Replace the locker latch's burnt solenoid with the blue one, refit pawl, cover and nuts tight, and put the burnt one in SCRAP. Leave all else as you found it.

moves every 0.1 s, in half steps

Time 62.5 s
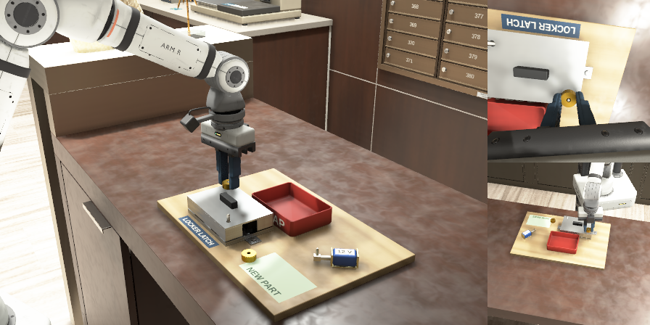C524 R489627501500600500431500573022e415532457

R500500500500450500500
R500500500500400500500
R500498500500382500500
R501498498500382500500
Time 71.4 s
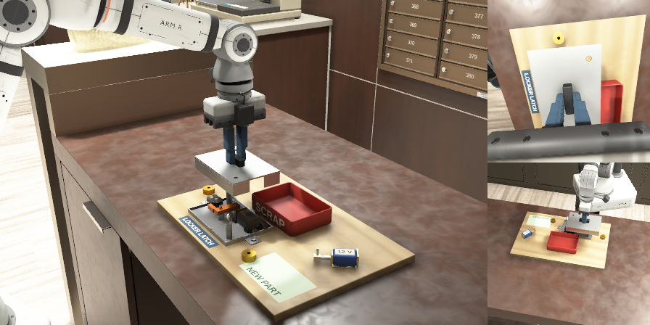C524 R494611499500600499585500552013e415532456

R529514602
R527538593
R522558577
R513568548
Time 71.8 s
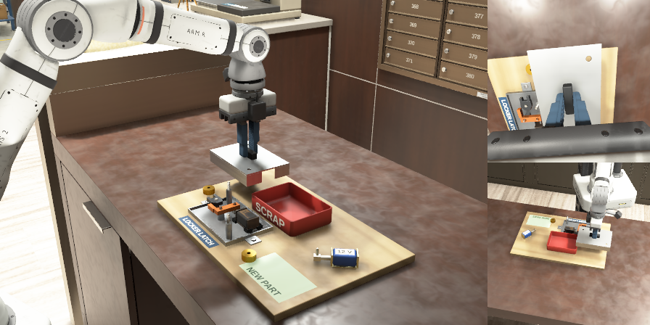C524 R500619519500600499585501552013e425541468

R506564523
R501548504
R500532500
R501514498
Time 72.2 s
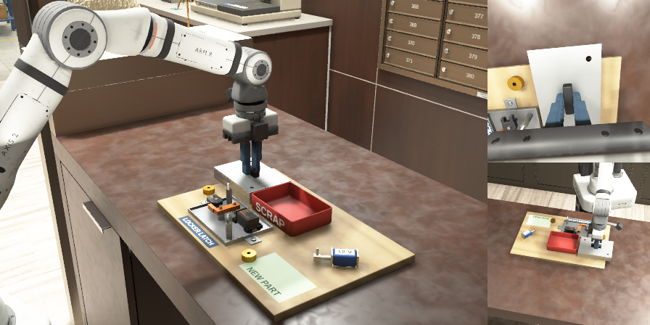C524 R501630522500600500585500552013e428544471

hold
hold
R501504498500500500511
hold
hold
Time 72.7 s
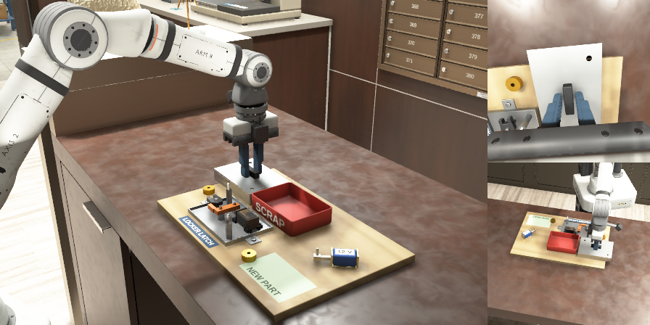C524 R501631522500600500585500552024e429544471

hold
R498488499
R500472500
R496464491500516500500
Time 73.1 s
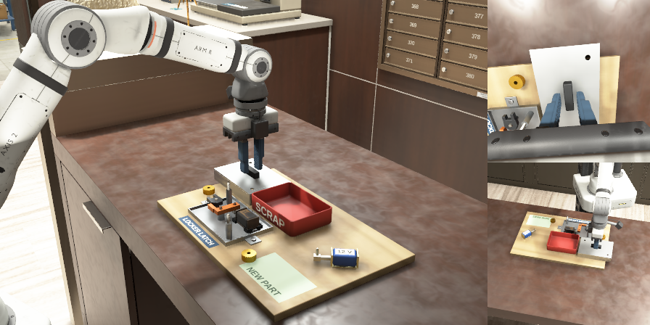C524 R501627522500600500586500551024e428544471

R490466470500542500500
R482474447500566500497
R477480429500586500500
R475486422500596500500
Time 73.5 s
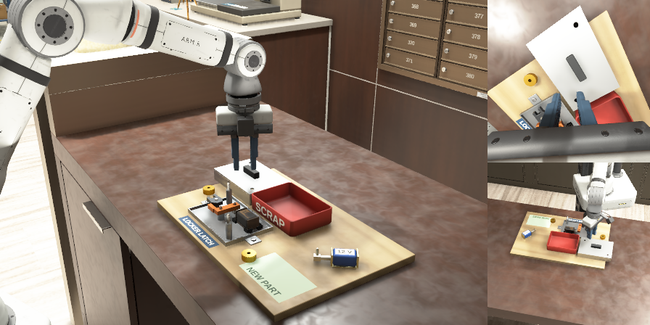C524 R497622510500600500600500499024e422538464

R473490419498598499500
R473498419498600499500
R473504419500600500500
R478512431500586500500
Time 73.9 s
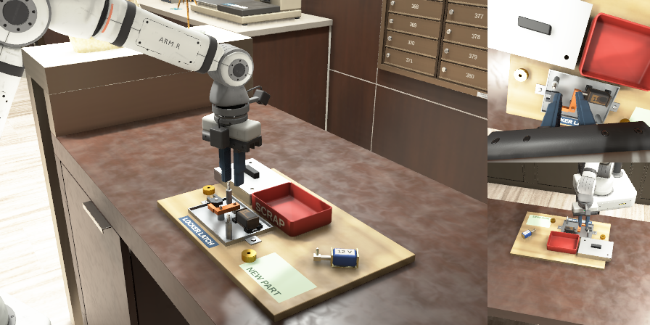C524 R491622492500600500573500431021e414531454

R484518454499564502500
R491520474498540501500
R496512486498520499500
hold
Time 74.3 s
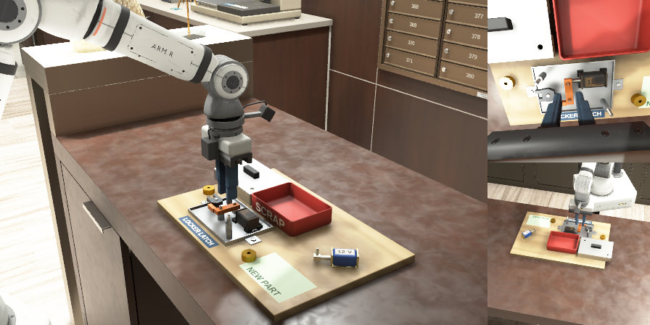C524 R489625487500600500552500415021e412530451

R501500498500502500500
hold
hold
hold
R500520500
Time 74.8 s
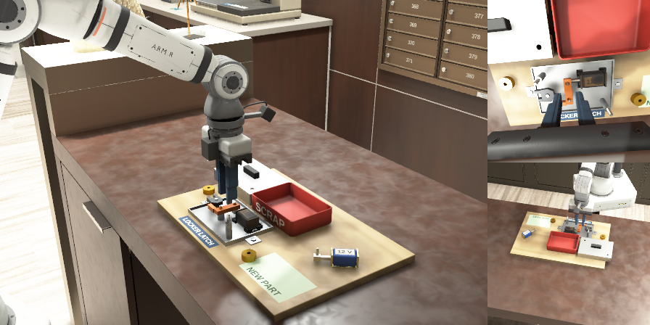C524 R489625487500600500552500414021e412530451

R500540500
R500538500
R500524500
R500510500
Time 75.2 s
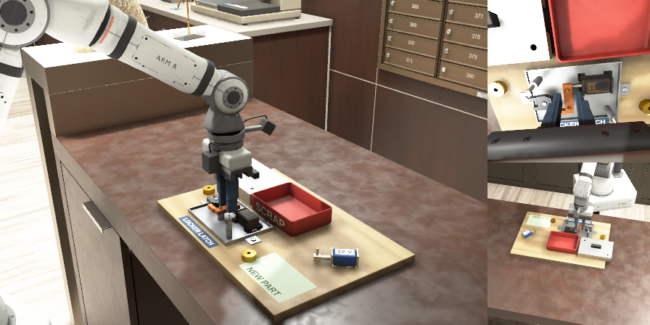C524 R489633487500600500552500414021e415531452

R500504500
hold
R500498500500500500479
R500498500
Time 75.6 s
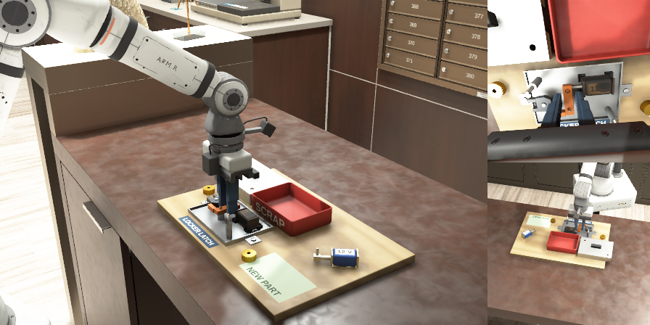C524 R489633487500600500552500414020e415531453

hold
hold
hold
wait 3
R500478500
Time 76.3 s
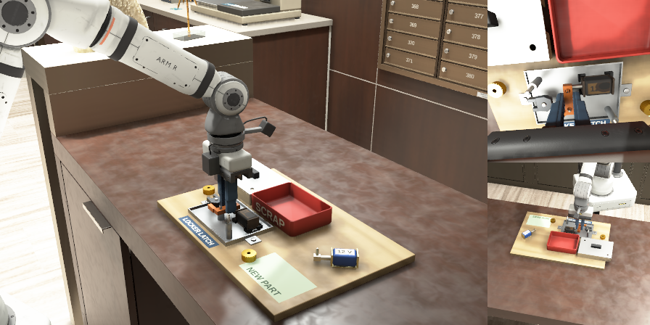C524 R489633487500600500552500414013e415531452

R500456500
R493444504
R482444512
R459460528
